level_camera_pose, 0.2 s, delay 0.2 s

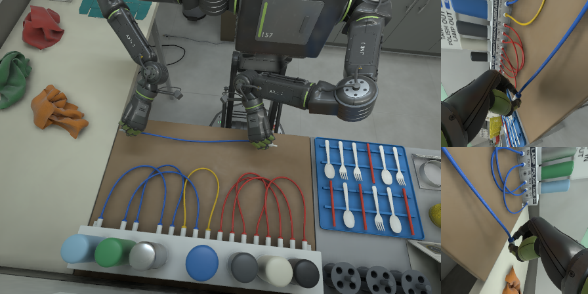R -290 745 389, -65 76 -2, 4 1 -100, 0, tips 16 41 122, 16 63 127, 7 43 65, -10 41 58, -21 38 54. L 184 746 344, 62 77 -14, 23 -1 97, 1, tips 15 -36 123, 16 -59 124, 7 -45 63, -10 -43 56, -20 -38 54. Base. Camera 810, 3 92 40, 100 -3 0
R427686347435576498504501400000t500500500i500500500m500500500r500500500l500500500 L546687336562577486523499597001t500500500i500500500m500500500r500500500l500500500 B500500500

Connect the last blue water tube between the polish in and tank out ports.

R431679344443577472544501410000t503520490i502479493r500500499l501500500 L545679333551578463560499580000t504477490i504523490l501500500
